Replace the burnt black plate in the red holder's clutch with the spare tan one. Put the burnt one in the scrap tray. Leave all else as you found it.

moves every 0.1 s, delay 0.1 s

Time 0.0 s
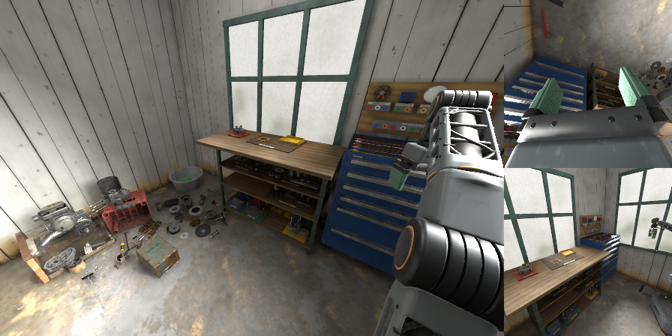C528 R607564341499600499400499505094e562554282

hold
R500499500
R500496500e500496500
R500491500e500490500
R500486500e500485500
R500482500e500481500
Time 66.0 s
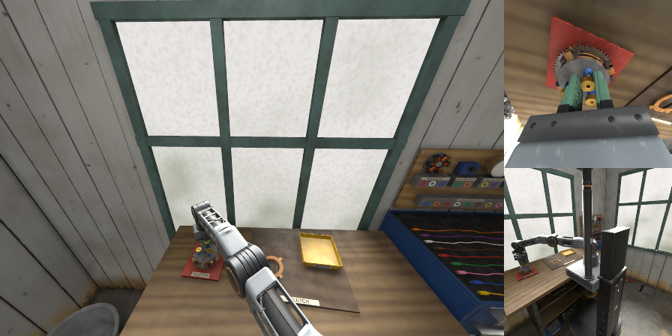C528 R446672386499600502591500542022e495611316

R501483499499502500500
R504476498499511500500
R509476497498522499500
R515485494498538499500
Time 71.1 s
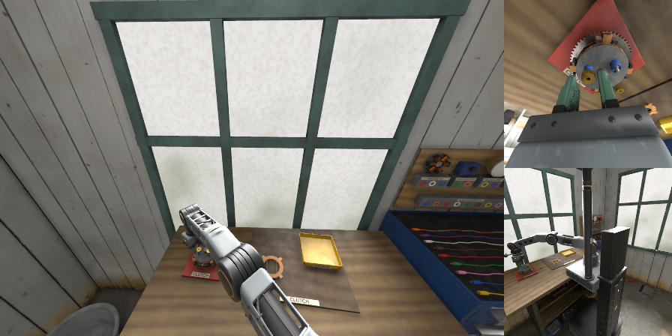C528 R439669376500600500563500577032e492605312

hold
R500505500
R500509500
R501511500
R501509500
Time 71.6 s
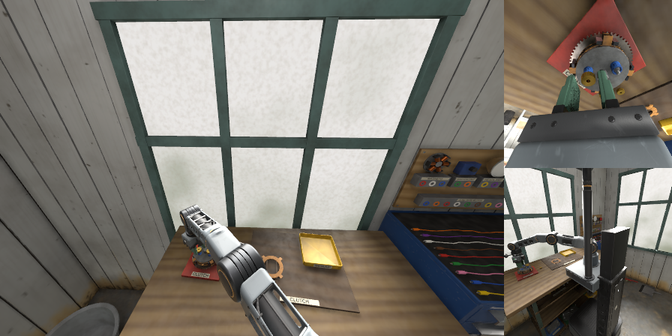C528 R438671376500600500563500578032e492606312

hold
R500502500
hold
hold
R500499500500500500467
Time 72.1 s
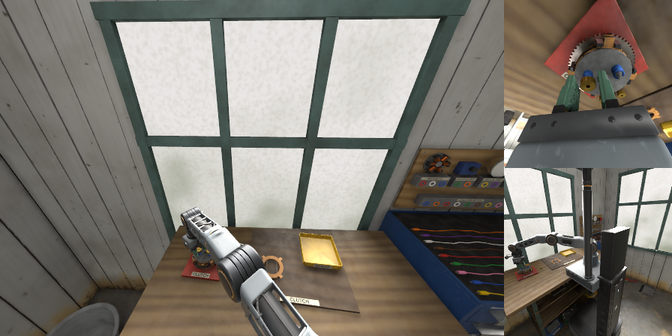C528 R439673376500600500563500578032e491606312

hold
hold
R500500500
hold
hold
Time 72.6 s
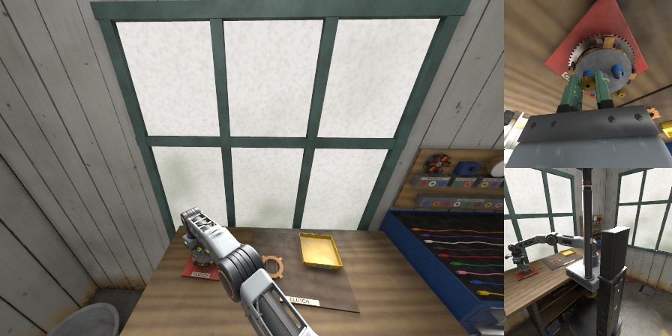C528 R439673376500600500563500578023e491606312

hold
hold
R500500500500486500500
R500500500500471500500
R500500500500456500500
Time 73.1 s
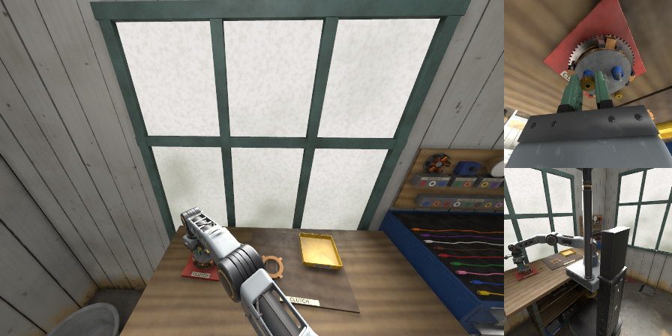C528 R439673376500600500553500584023e491606312

R500500500500447499500
R500500500500442499500
R500500500500441500500
R500500500500441500500
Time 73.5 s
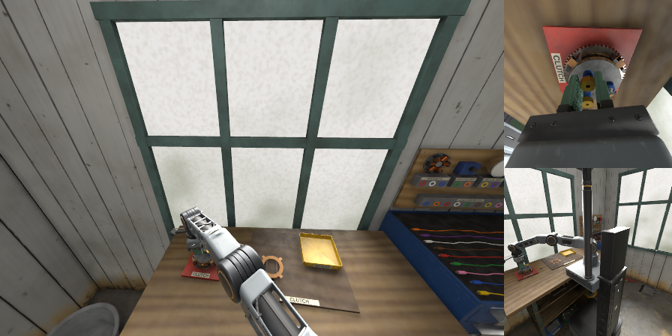C528 R439673376500600500482500598023e491607312

R500500500500441500500
R500500500501441500500
R500500500501441500500
R500500500501441500500
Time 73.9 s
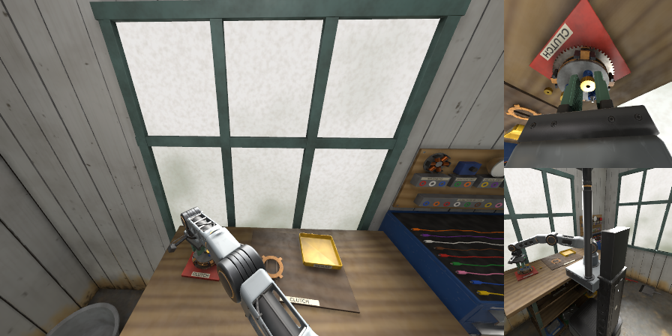C528 R439673376500600500415500552022e491606312

R500500500501442500500
R500500500501442499500
R500500500500442499500
R500500500500442499500
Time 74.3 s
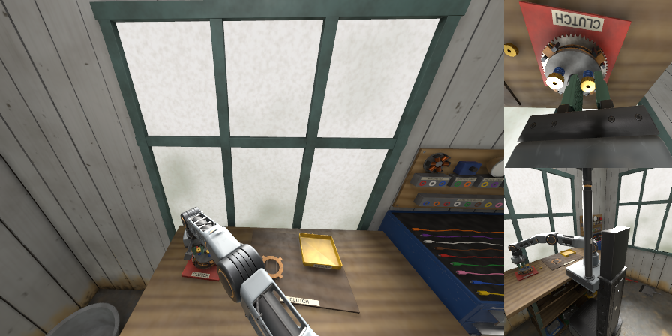C528 R439673376500600500404500471022e491606312

R500500500500442499500
R500500500501442499500
R500500500501442500500
R500500500501442500500
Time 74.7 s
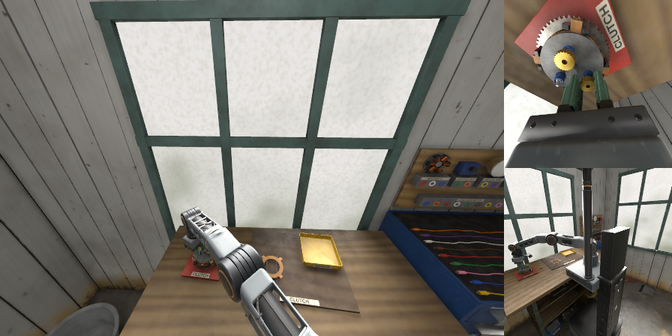C528 R439673376500600500457500410022e492606312

R500500500501442499500
R500500500501442499500
R500500500501442500500
R500500500500442500500
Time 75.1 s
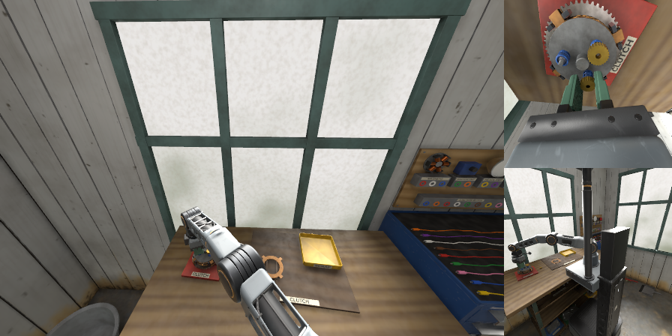C528 R439673376500600500539500408022e492606312

R500500500501442500500
R500500500501442500500
R500500500500442500500
R500500499500442500500
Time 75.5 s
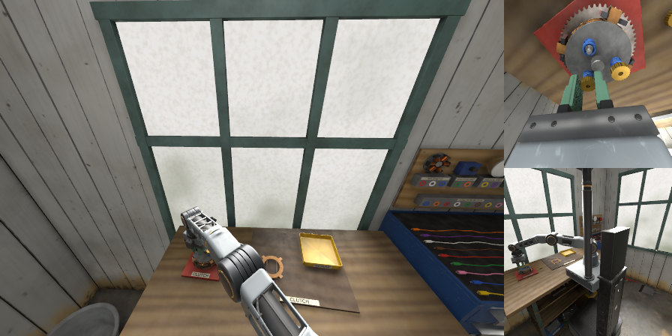C528 R439673376500600500594500467022e492606312

R500500499501444500500
R500500499501453499500
R500500499500465499500
R500500499500481499500
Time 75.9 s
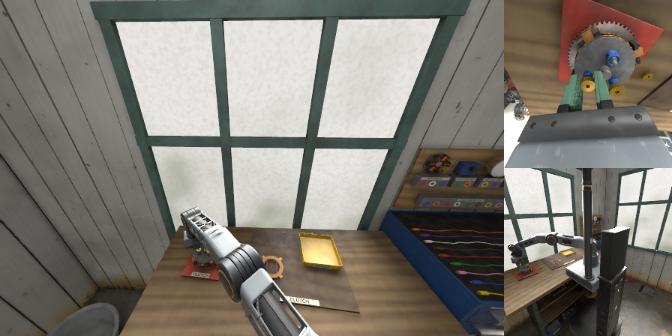C528 R439673376500600500592500538022e491606312

R500500500500493500500
hold
hold
R500500500500501500510
hold
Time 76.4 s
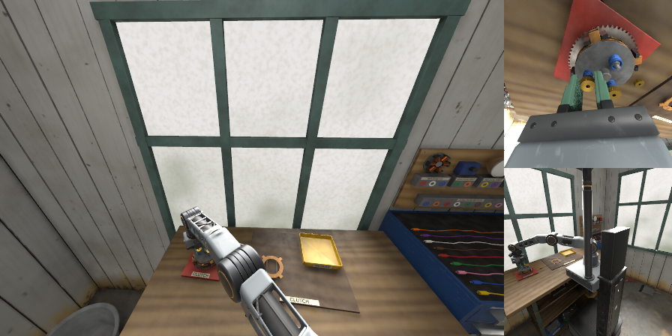C528 R439673376500600500587500548022e491607312

R500500499500500500500
hold
hold
hold
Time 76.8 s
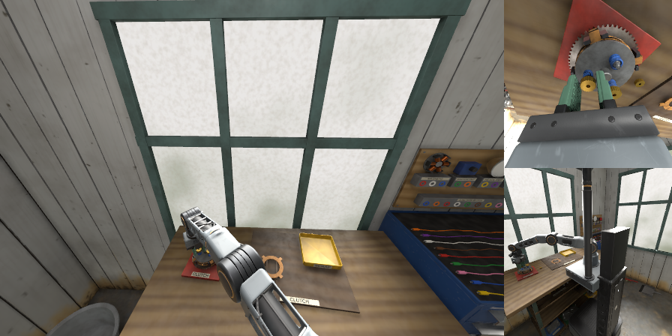C528 R439673376500600500588500548032e491606312

R500500501500502500500
R500500501500514500500
R501500500500528500500
R501500500500542500500
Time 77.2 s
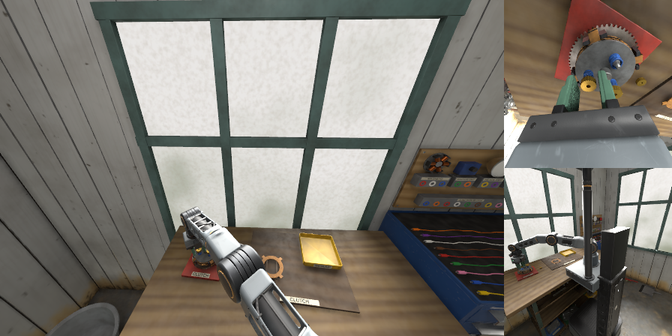C528 R438673376500600500591500541032e491607312

R500499500500552500500
R500500500500557501500
R500500500500558501500
R500500500499558500500
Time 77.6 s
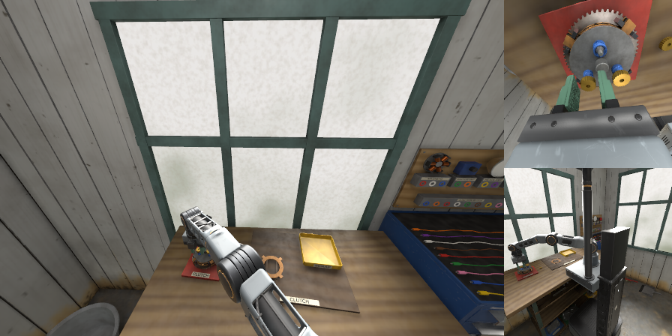C528 R439673376500600500593500463032e492606312

R500499500499558500500
R500500500500558500500
R501500500500558501500
R500500500500558501500
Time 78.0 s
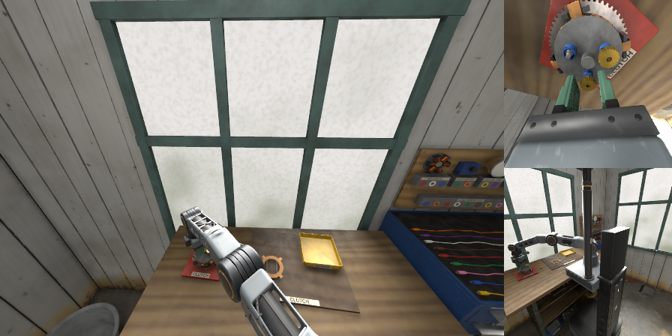C528 R439673376500600500545500411032e491607312

R500500500500558500500
R500499500500558500500
R500500500500558500500
R500500500500558501500
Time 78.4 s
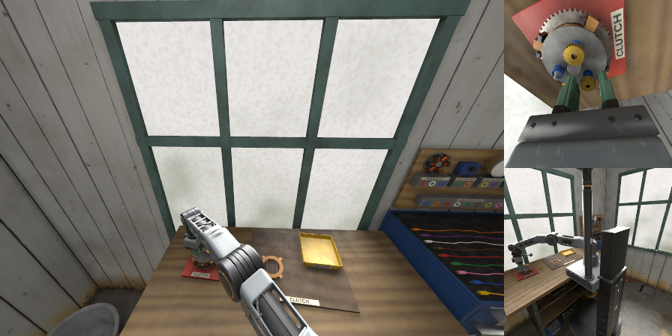C528 R439673376500600500463500407032e491606312

R500500500500558501500
R500500500499558501500
R501500500499557501500
R501500500500558500500
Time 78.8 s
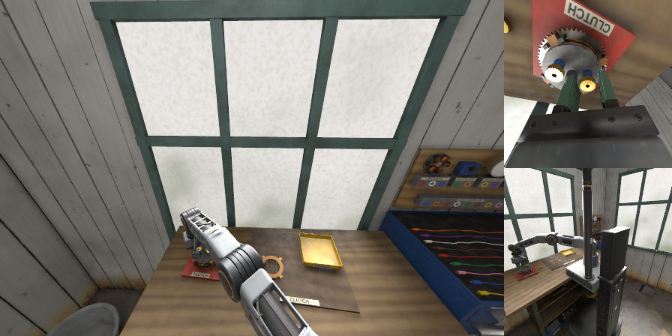C528 R438673376500600500406500465032e491606312

R500499500500558500500
R500500500500558500500
R500500500500558501500
R500500500500558501500
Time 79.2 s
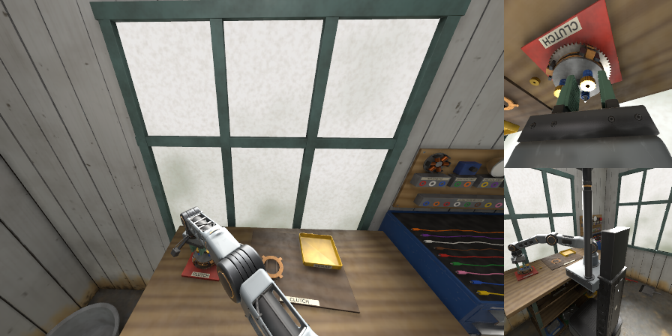C528 R439673376501600500416500555032e491606312

R500499500500558501500
R500500500499558500500
R500500500499558500500
R500500500500558500500
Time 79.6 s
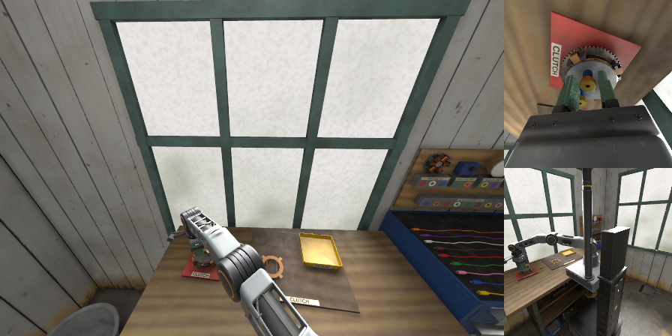C528 R439673376500600500474500597032e491607312

R500500500500556500500
R500500499500546501500
R501500500500534501500
R501499500500519500500
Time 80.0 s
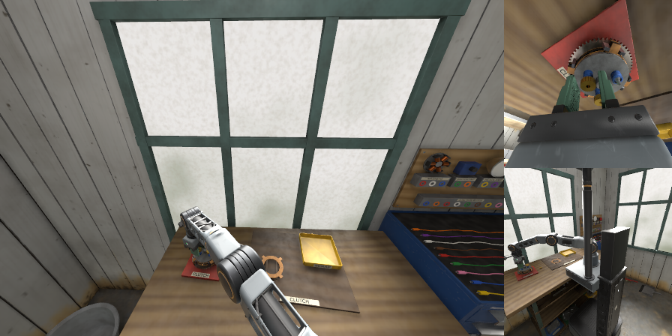C528 R439673376500600500549500587032e491607312

R500500500
R499501500500501500500
R500500500
R500500500500500500467
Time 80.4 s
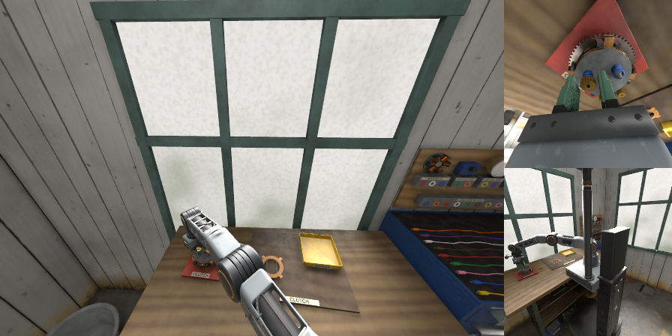C528 R439673376500600500563500577032e491607312

hold
R500500500
hold
hold
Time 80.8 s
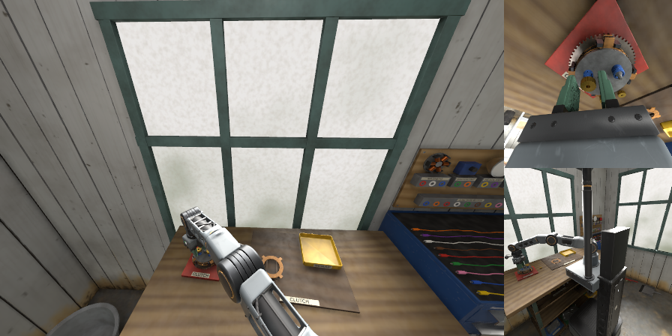C528 R439673376500600500563500577030e491607312

hold
hold
hold
R500500500500498500500
R500500500500486500500
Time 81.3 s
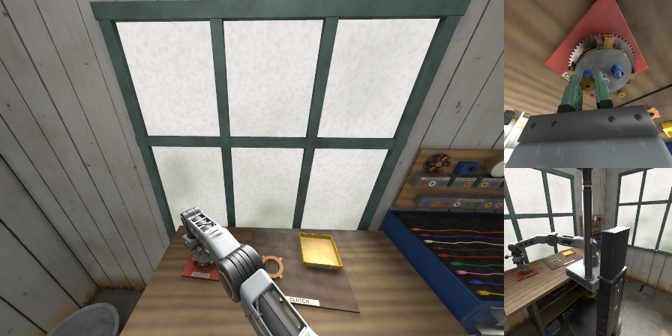C528 R439673376500600500563500578022e491607312

R500500500500472500500
R500500500500458500500
R500500500501448500500
R500500500501443500500
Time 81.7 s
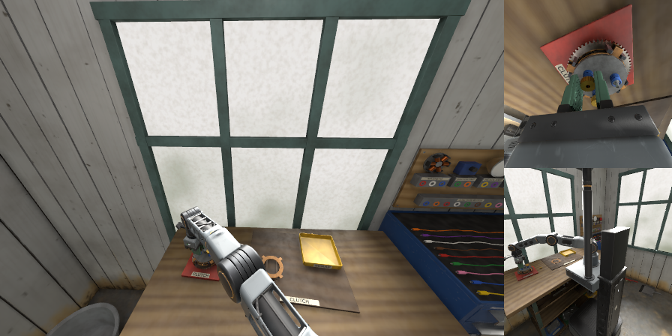C528 R439673376500600500522500598022e491607312

R500499500501442499500
R500499500501442499500
R500499500501442500500
R500499500500442500500
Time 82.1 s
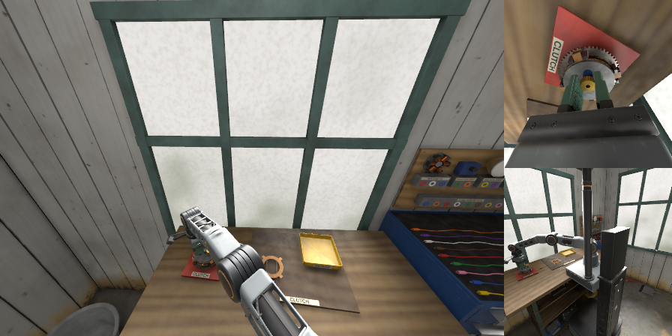C528 R439673376500600500443500582022e491606312

R500499500500442500500
R500499500501443500500
R500499500501442500500
R500499500501442500500
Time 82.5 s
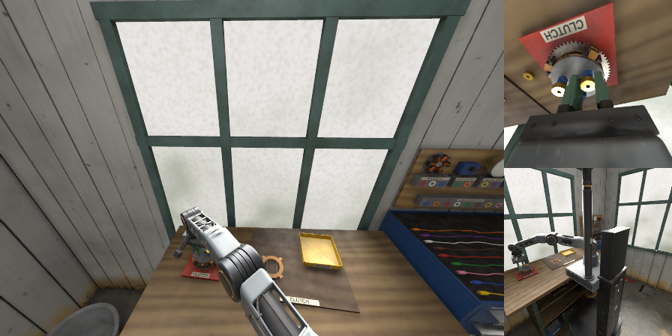C528 R439673376500600500401500513022e492606312

R500499500500442499500
R500499500500442499500
R500499500501442500500
R500499500501442500500
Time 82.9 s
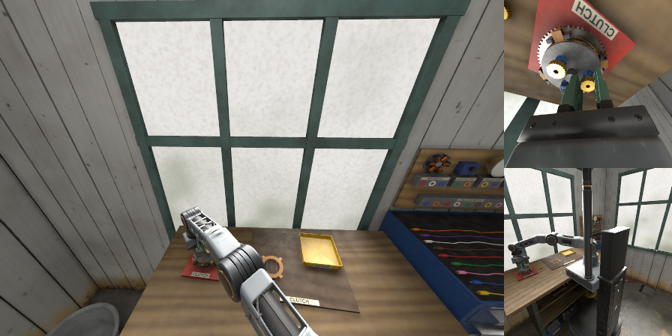C528 R439673376500600500424500435022e491606312

R500499500501442499500
R500499500501442499500
R500498500501442499500
R500498500501442500500
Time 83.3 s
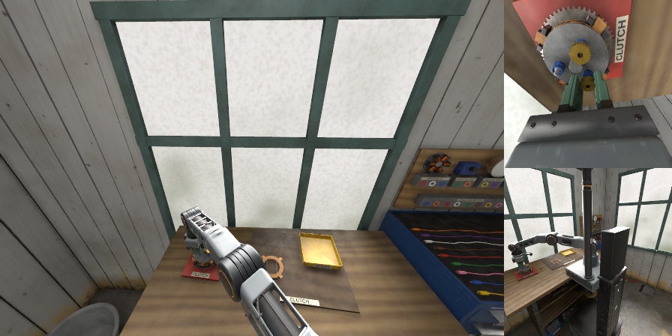C528 R439673376500600500498500400022e492606312

R500498500501442500500
R500498500501442500500
R500498500501442500500
R500498500501442500500
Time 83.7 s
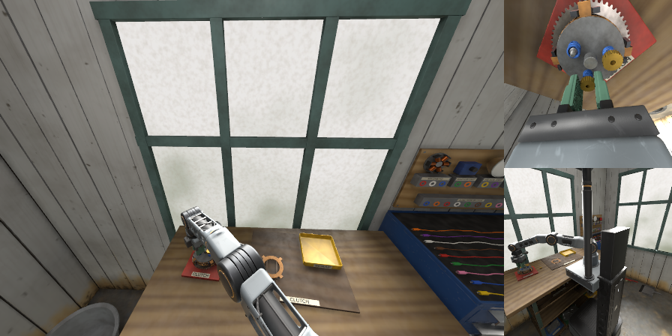C528 R439673376500600499573500431022e492606312

R500498500501442500500
R500498500501442500500
R500498500501444500500
R500498500501453500500
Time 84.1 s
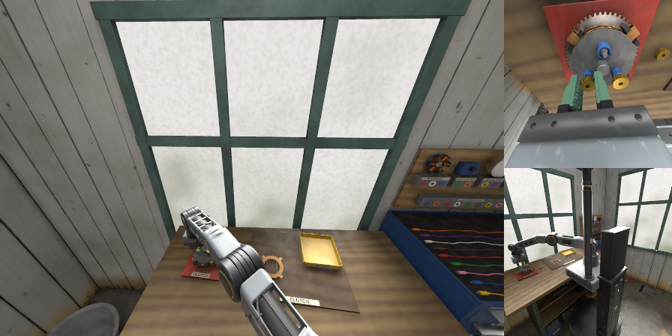C528 R439673376500600499600500508022e492607312

R500498500500465500500
R500498500500481500500
hold
hold
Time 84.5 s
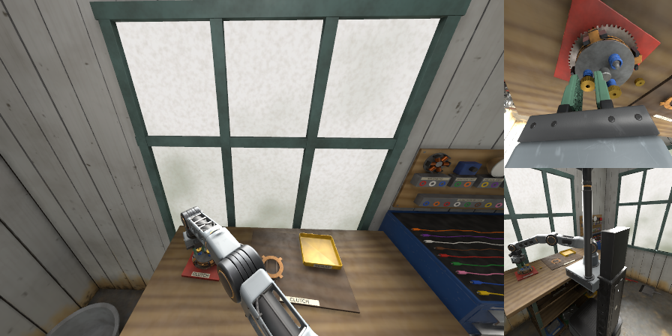C528 R439673376500600499588500548022e492607312

R500498500500500500510
hold
hold
hold
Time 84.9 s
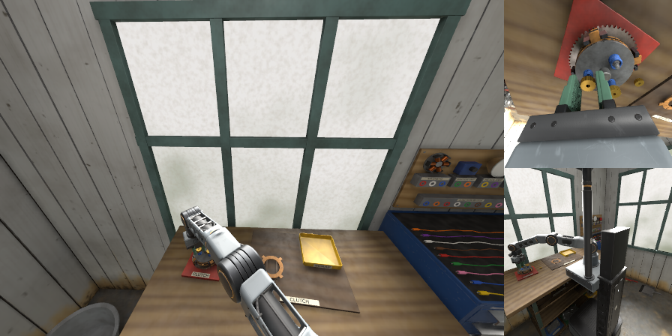C528 R439672377500600500588500548031e491607312

R501501499500502500500
R501501499500514500500
R500500500500528500500
R500500500500542500500
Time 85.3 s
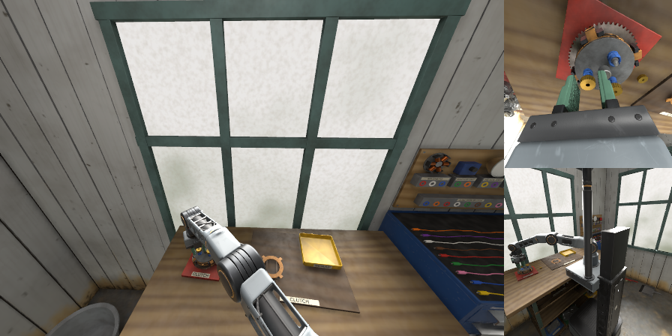C528 R439672376500600500593500536032e492606312

R500500500500552500500
R500500500500557500500
R500500500500558501500
R500501500500558501500
